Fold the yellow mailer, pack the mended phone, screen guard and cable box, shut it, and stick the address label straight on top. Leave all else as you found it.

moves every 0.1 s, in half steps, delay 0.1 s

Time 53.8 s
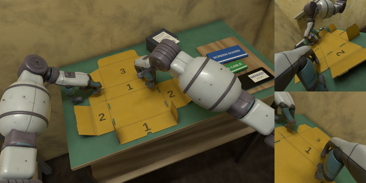C550 R490675409499600501452499588015t525533631i526583633m508554588e593647319 L429678391509600503406510468029t524476633i524408635m508446593e414630276

L518510503
R500508502
hold
hold
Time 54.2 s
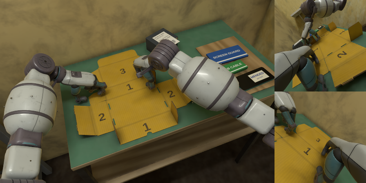C550 R490676410499600501452498588028t524524633i525592635m508554592e592647319 L432678391508600502406508468029t524476633i524408635m508446593e415630277

hold
hold
R500506498 L500502496
L500502494
hold
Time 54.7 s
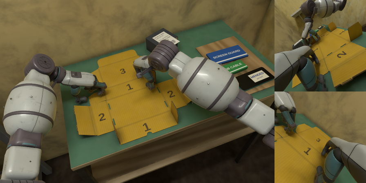C550 R490677410499600501452498588028t524524633i525592635m508554592e592647318 L432678391508600502406508468029t524476633i524408635m508446593e415631276

hold
hold
R500520502 L502512498
R498536502 L504522496
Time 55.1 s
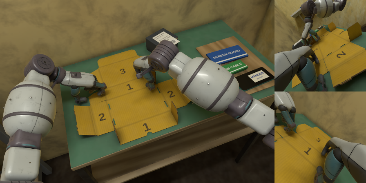C550 R490678410499600502452498588028t524524633i525592635m508554592e592647318 L432679391508600503406508468029t524476633i524408635m508446593e415631276

R498540500 L504524498
R498526500 L504516500
R500526500 L510510504
Rt501500501i500501502 L516510509
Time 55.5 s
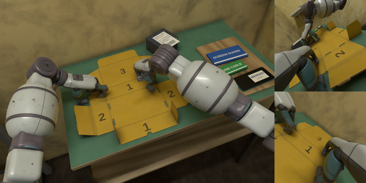C550 R489681410498600502452498588028t524524632i525591634m508554592e592648317 L433681390508600503406508468029t524476633i524408635m508446593e416632276

Rt501500502 L514510508
Ri500501503 L508510506500500500500
Rt501500502 Lt500499500
Ri499502503
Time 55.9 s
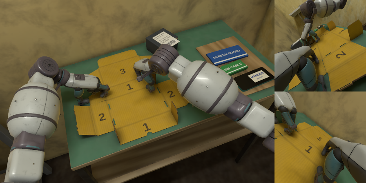C550 R489680410498600502452498588028t524525633i525592634m508554592e592648317 L434681390507600503406507468030t524477633i524408635m508446593e416632276

Rt501499502 L506508506
L504500506500500496500t501498500
L504490506502500492500
L506478506504500488500t501497499
Ri499503503 L510468506504500486500
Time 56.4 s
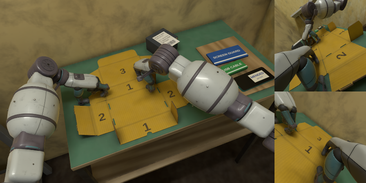C550 R489680410498600502452498588028t524524633i525591634m508554592e592648317 L434679391511599504406512468031t524478635i524408635m508446593e416633276

Rt502499502 L516462509504500486500t500496497e496496498
L524462511504500486500e498496502
Ri499504503 L532464515502500490500t500495497
L541472517t500495497
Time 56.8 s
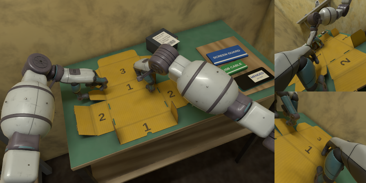C550 R489680410498600502452497588028t524525633i525591635m508554592e592648317 L437670392519598507407520468029t524476633i524408635m508446593e415631276

L549478520
L551488520
Rt502498502i499504503 L551496522
L549500522t501502503
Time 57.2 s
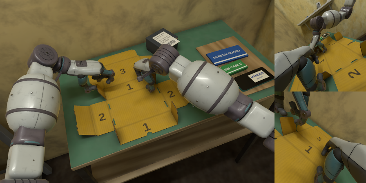C550 R489680410498600502452497587028t524525633i525591635m508554592e592648317 L447664395519598507407520468024t523471629i524408635m508446593e418631279

Ri499505503 L549510522t501503504
L545518520t501505504
L539532517t501506505
Rt503498502 L533538517t501505503
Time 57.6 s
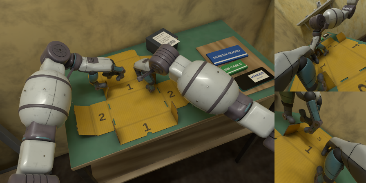C550 R489680410498600502452497587028t524525633i525591635m508554592e592648317 L457667398519598507407520468028t524475633i524408635m508446593e423633281

Ri499506503 L526538515500500502500
L522540513498500506500
Rt503497501 L520540511498500506500
L518536511498500506500
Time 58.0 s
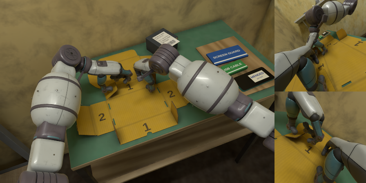C550 R489680410498600502451497587028t524524633i525591635m508554592e592648317 L462674400516599506407517468031t525478635i524408635m508446593e426635283

L514532510498500504500t500499499
Ri499507503 L512524508498500504500
L506518506t499499499
Ri499508503 Lt499499499
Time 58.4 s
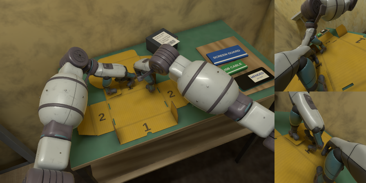C550 R489680410498600502451497587028t524524633i525591635m508554592e592648317 L464678401513599505406514468030t525477634i524408635m508446593e428635285

hold
Rt502498502
Ri498508503
Ri498509503
hold
R498522500 L498504504500500498500
R498496498498500498500 L498486504502500492500
R498464492498496498500t502498502 L494466502504500488500t499499500
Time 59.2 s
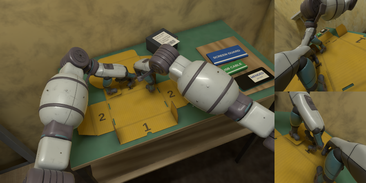C550 R489680410498600502451497587029t524524633i524593635m508554592e592648317 L464678401514599505406515468029t524476633i524408635m508446593e428636284

R497434468500482498500i499505502 L478452495504500490500
R496418434500466498500t499501499i501496499 L462450487
R495430402498452498500i501493498 L449460478
R494444390496442498500t498501499e548490508 L439472476t500501500
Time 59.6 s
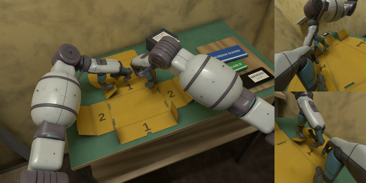C550 R488667401499600502437498578032t526523634i524597637m508554592e598646319 L459668400519598508407521468028t524475633i524408635m508446593e423634282

R492456384496438498500t499501499 L437478478e463482483
R488464384494438500500i500498499 L441484484496500500500
R478482381492440500500 L454494502488502506500t501500500
R470504379490440500500 L467512521478502513500
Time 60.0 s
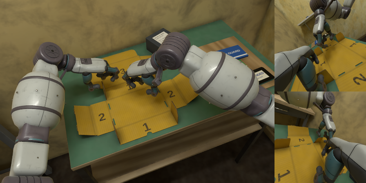C550 R486657377500600501411499545029t524524633i524592635m508554592e605644320 L446663396519598506407520468029t523476633i524408635m508446593e418629281

R466520381488442500500 L475530535471502519500
R464524383488442502500 L473542537469502519500
R462526383488444502500 L481552525477502515500
R460528385488444500500 L490554510
